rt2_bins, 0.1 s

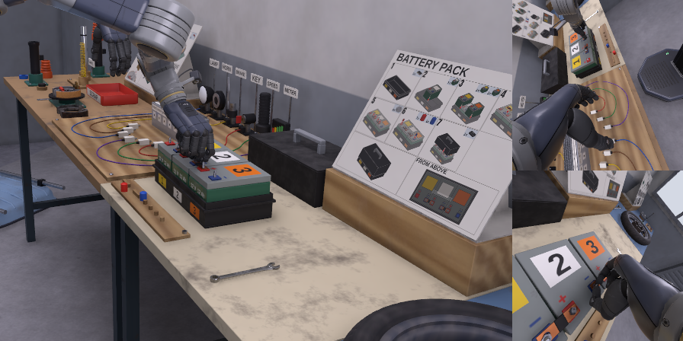R 475 -186 105, -1 0 -100, 36 -93 0, 0, tips 18 35 106, 19 56 108, 7 45 63, -10 43 56, -22 42 51. L 420 270 251, -7 25 -97, -25 93 26, 85, tips 15 3 124, 21 -97 125, 4 -97 125, -12 -98 122, -27 -94 107. Base. Camera -90 -1344 534, 50 80 -32, 86 -51 6

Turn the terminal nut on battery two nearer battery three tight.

0 128 128 128 128 128 128 255 128 128 128 128 128 128 128 128 128 128 128 128 128 128 128 128 128 128 128 128 128 29 128 128 128 128 128 128 128 128 128 128 128 128 128 128 128 128 128 128
